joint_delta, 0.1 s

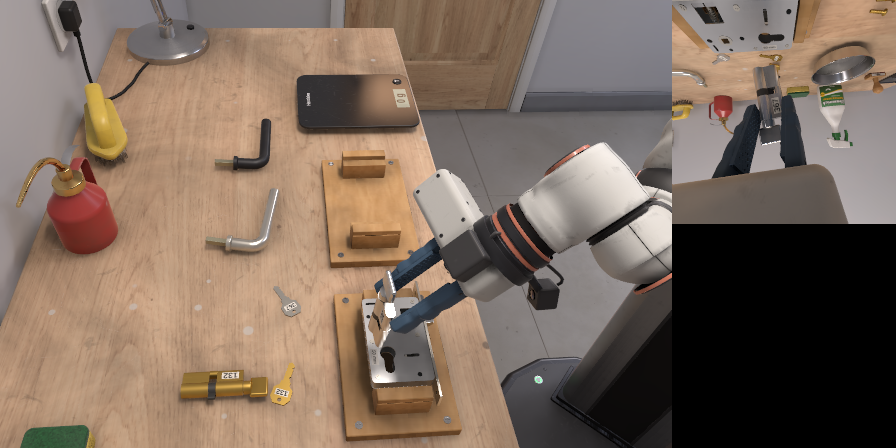R joints 14 -1 108 -26 -86 22, 497 -306 152, 54 -42 -73, 51 85 -11, 32. Torso joints 879. Camera 788 -169 616, -54 -42 -73, -65 76 4

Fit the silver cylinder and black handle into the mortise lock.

R494480496492506579468
